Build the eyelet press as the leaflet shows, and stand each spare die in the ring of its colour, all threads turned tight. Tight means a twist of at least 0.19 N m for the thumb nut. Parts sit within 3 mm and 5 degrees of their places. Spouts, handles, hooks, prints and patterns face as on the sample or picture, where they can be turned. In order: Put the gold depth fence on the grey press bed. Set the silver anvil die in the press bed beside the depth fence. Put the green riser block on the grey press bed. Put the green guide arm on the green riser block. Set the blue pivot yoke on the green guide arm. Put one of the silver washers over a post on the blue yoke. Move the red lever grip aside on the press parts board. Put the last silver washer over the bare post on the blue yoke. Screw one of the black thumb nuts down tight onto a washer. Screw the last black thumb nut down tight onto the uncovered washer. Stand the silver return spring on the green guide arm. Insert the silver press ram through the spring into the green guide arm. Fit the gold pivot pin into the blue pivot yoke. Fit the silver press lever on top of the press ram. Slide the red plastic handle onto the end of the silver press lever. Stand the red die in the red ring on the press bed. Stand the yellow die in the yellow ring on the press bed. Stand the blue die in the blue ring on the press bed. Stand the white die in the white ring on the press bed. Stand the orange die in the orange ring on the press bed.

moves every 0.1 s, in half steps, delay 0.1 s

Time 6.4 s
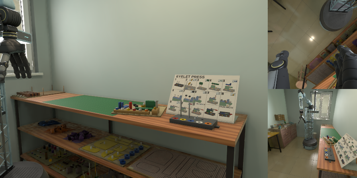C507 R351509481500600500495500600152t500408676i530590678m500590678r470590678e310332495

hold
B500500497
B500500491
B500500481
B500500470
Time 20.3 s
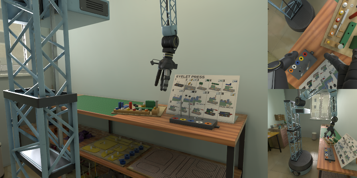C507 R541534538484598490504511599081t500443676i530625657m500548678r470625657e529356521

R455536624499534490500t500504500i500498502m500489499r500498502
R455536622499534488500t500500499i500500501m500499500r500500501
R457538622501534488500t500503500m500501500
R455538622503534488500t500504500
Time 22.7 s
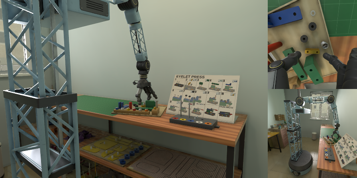C507 R517569608501600501566498576073t500450676i530623658m500547678r470623658e490396566

R500522500
R500512500t500502500m500498500
R500504500t500505500m500495500
R500502498
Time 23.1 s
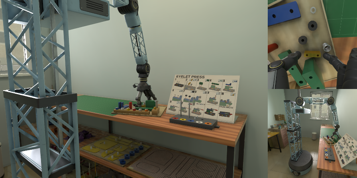C507 R517574608501600501566498575072t500451676i530623658m500546678r470623658e490399566

R500502498t500505500m500495500
R500502500t500505500m500495500
R500502500t500505500m500495500
R500502500t500505500m500495500
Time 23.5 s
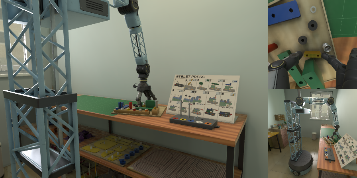C507 R517574608501600502566498575061t500456676i530623658m500541678r470623658e491399566

Rt500505500m500495500
Rt500505500m500495500
Rt500504499i500501499m500494499r500501499
Rt500511497i500498502m500483496r500498502
Rt500518495i500494505m500472491r500494505
R500492500t500519495i500491507m500470491r500491507
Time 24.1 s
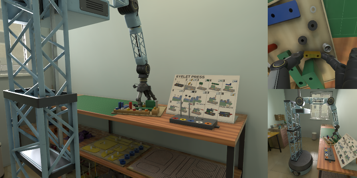C507 R517574608501600502566498575052t500461676i530622660m500536678r470622660e491399566

R500480500t500520495i500491507m500469491r500491507
R500456500i500494505r500494505
R502432500i500497502r500497502
R502410500
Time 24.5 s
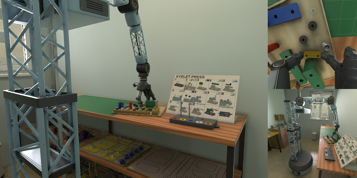C507 R517568608501600502566498575050t500461676i530610669m500535678r470610669e490391566

R502398496500504500500i500498501r500498501
R507392489500512500500i500497502m500470490r500497502
R515394480498524502500
R526400469498538502500i500497502r500497502
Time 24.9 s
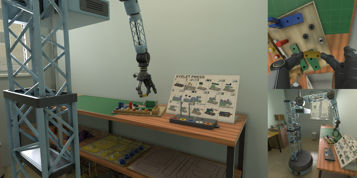C507 R518547606502600502570497571050t500461676i530607671m500535678r470607671e489371563

R533404460500550500500i500499501r500499501
R536406452500556500500
R538408448498560502500
R538414448498560502500i500502499r500502499
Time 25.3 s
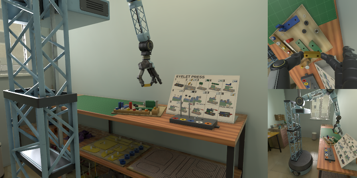C507 R525527597502600502591497542050t500461676i530606672m500535678r470606672e487353556

R543422445498560500500
R548440437500560500500
R553458430500558500500
R560480420498558502500
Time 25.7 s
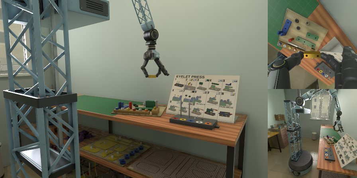C507 R534513585503600501600497499050t500461676i530606671m500535678r470606671e487342550

R562492417498558502500
R562500415498558500500
R564498415500556500500
R565498413500556500500e535504480
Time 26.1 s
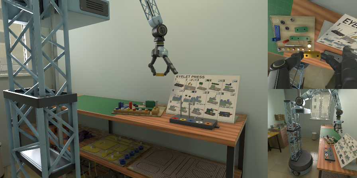C507 R547511568502600499590498457050t500461676i530606671m500535678r470606671e494341545

R563500413500556500500
R563500413498558500500
R563498413498558498500
R562500415498556498500
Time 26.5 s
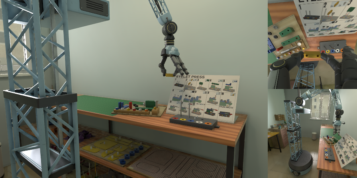C507 R559511552501600498569498427050t500461676i530606671m500535678r470606671e500342542

R560506415500556500500
R558520422500558500500
R553536430500558500500
R543558441500558500500
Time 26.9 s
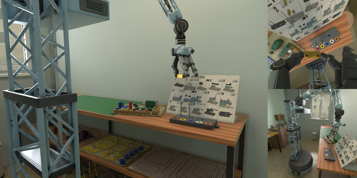C507 R573514532500600498527498404050t500461676i530606671m500535678r470606671e511349537

R536576450500558498500
R532588453498558498500
R531590455500558498500
R531592457500558498500
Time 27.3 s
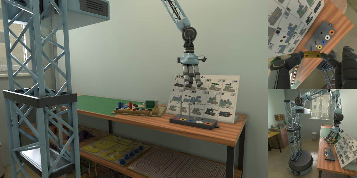C507 R580530522499600497485497401050t500461676i530606671m500535678r470606671e521366537

R531592457500556500500
R526592465500548500500
R519590472500538498500e529588489
R512582481500524498500e526578487
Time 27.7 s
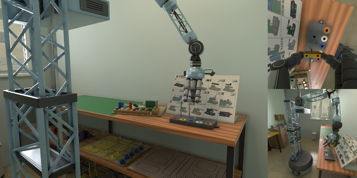C507 R586548514497600497452497412050t500461676i530606671m500535678r470606671e527382535

R507570489500512498500e517564490
R502550496e511544493
R498532500500502498500e507526495
R498512502e502510498
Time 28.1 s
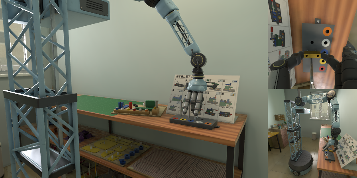C507 R588564511498600498441497419050t500461676i530606671m500535678r470606671e531397533

Re502502498
R500496500
hold
hold
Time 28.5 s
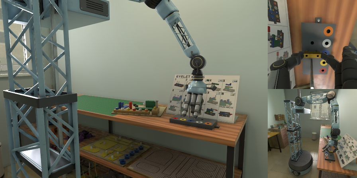C507 R588565511498600498441497419050t500461676i530606671m500535678r470606671e531397533

R500502502
R498504502498500498500
R498508502
R500510500
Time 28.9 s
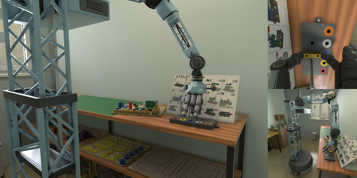C507 R587566512499600497441497419050t500461676i530606671m500535678r470606671e531398533

R500510498
R500510498
R500510500
R500512500
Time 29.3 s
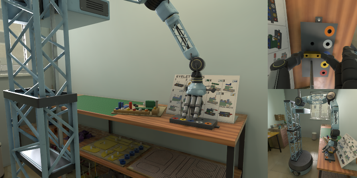C507 R587568512499600497441497419050t500461676i530606671m500535678r470606671e531399533

R500508500
hold
hold
Rt500518496m500472492
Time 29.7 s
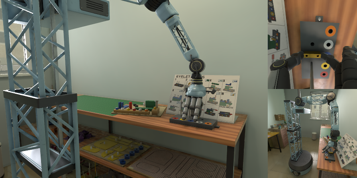C507 R587570512499600497441497419050t500461676i530606671m500535678r470606671e532401533

Rt500508498i500501500m500487497r500501500
Rt500499500m500500501
Rm500501500
R500498500t500499500i500500501r500500501
Ri500498502m500500499r500498502
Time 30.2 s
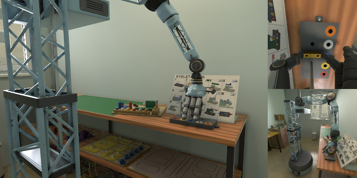C507 R587570512499600497441497419054t500460676i530606671m500537679r470606671e532401533

Rt500498500i500499501m500501500r500499501
Rt500494500i500504497m500506500r500504497
Rt500493500i500512491m500507500r500512491
Rt500496500i500510493m500505500r500510493
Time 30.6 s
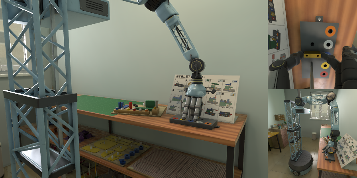C507 R587569512499600497441497419061t500457676i530606672m500541678r470606672e532401533

Rt500499500i500517487m500502500r500517487
R500496500
R500490500
R500480500i500505496r500505496
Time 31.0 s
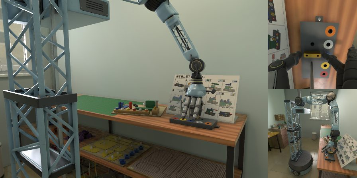C507 R587569512499600497441497419066t500454676i530620661m500544678r470620661e531401533

R500468500
R500460500
R498456500i500502498r500502498e489462509
R498460500e491468507
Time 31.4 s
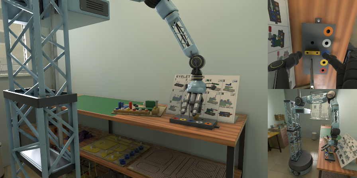C507 R587563512499600497441497419066t500454676i530623659m500544678r470623659e531395534

R500470500e493478505
R500482500i500503497r500503497e496488504
Re496494504
R500498500
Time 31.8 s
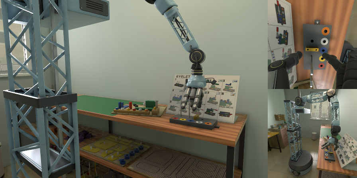C507 R587557512499600497441497419066t500454676i530623659m500544678r470623659e529390535

hold
hold
Rt500499500m500501500
Rt500489503m500510502
Rt500473505m500527504
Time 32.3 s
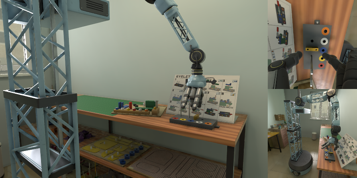C507 R587556512499600497441497419067t500454676i530622659m500544678r470623659e529390535

Rt500462502m500538501
Rt500467498m500536497
Rt500479497
Rt500487496
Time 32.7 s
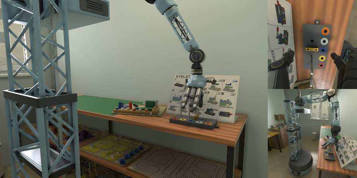C507 R587556512499600497441497419136t500421680i530622659m500581681r470623659e529390535

Rt500491497
Rt500495498
R498498500
R496492502
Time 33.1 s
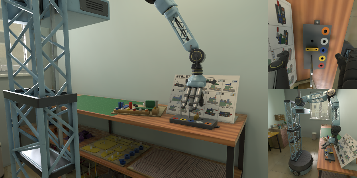C507 R587556512499600497441497419152t500408676i530622659m500590678r470623659e529390535

R491486505500496500500t500503500i500502498m500497500r500502498
R485480510502492500500t500507500m500494500
R476478517502490502500t500510500m500491500
R467482520502486502500t500510500m500490500
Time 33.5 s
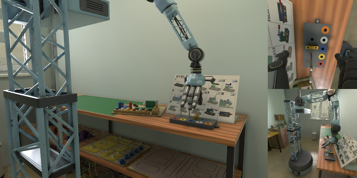C507 R585553513499600498444498417150t500412676i530622660m500585678r470622660e528385535

R461486526502484502500t500510500m500490500
R459486525502482502500t500508500m500490500
R459486525502482502500t500507500m500489500
R457488523502484504500t500506500m500489500
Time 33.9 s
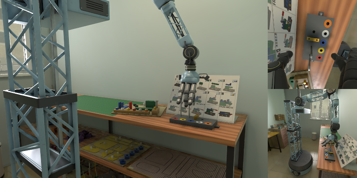C507 R578550518498600499453498412128t500423676i530621660m500574678r470622660e526380536

R457492525502484504500t500506500m500489500
R458494527502482502500t500507500m500489500e482484514
R458498527502482502500t500508500m500489500e482490516
R457500527500484504500t500508500m500489500e484490512
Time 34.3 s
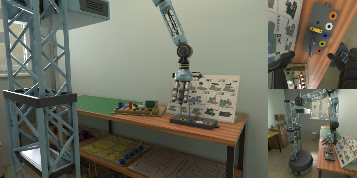C507 R569548523497600500464498407108t500429677i530621660m500561678r470622660e523375538

R458500527500484504500t500509499m500489499e487488509
R459498525502482502500t500509499m500488494e487486509
R457498525502482502500t500509500m500488489
R457500527502484504500t500509500m500489485
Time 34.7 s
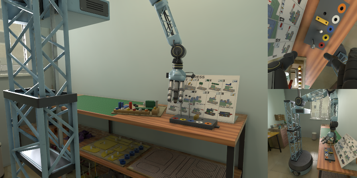C507 R559548529495600500478499402081t500440676i530621660m500544675r470622660e519372541

R457500525502484504500t500509500m500490487
R459500525502482504500t500509498m500491492
R458500527500482502500t500510493m500491497
R458500527500482502500t500511488m500497500
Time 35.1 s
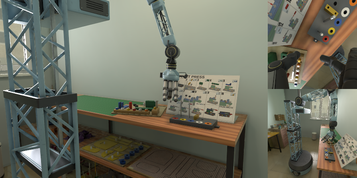C507 R550548535492600500491499400058t500450675i530621660m500531660r470622660e516370543

R457500527500484504500t500511484m500496500
R457500525502484504500t500510488
R457500525502482504500t500509493
R459500525500482502500t500508498
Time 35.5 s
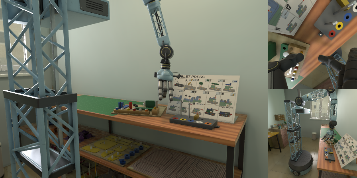C507 R542548540491600499502499400040t500463660i530621660m500527660r470622660e513369546

R458500527500484502500t500499503m500498499
R456500529500484504500t500498503i500501499m500493497r500501499
R459500525500482504500t500503500i500504496m500501500r500504496
R459500525500482504500m500502501
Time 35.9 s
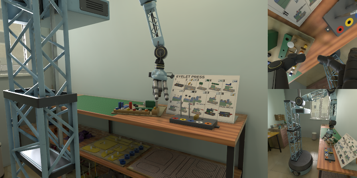C507 R533548546489599498514499401034t500467660i530621660m500524659r470621660e508368549

R459502525500484502500
R458508527500484502500i500503497r500503497
R459514525500482504500
R463520524500482504500
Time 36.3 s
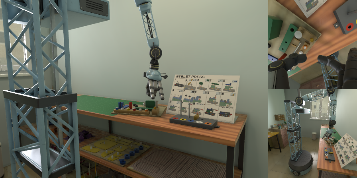C507 R523549552487599495528499404031t500471658i530620661m500526660r470621661e501369555

R463524522500482504500i500503497r500503497
R465526522500484502500
R465526524500484502500i500503497r500503497
R465528524500484502500i500503497r500503497
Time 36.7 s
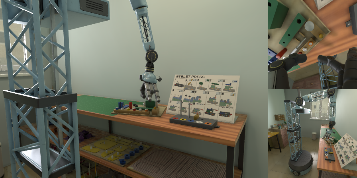C507 R517554556486599494539500408031t500471658i530619662m500526660r470619662e498373558

R467530520500484502500i500503497r500503497
R472534517500486502500i500507494r500506494
R480534512500492502500
R489528507500496502500i500508493
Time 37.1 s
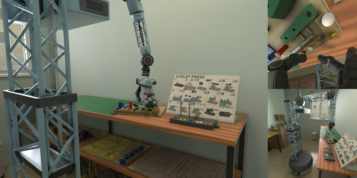C507 R510560560485598491549500413031t500471658i530618663m500526660r470618663e493379562

R496518502i500503497
R500508500
hold
hold
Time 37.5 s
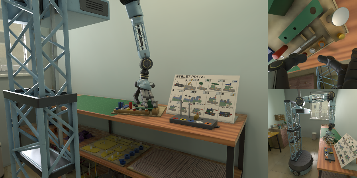C507 R508565561484598491551500414031t500471658i530624657m500526660r470619662e493384563

R500504500
R500510500
R500518500
R502524502
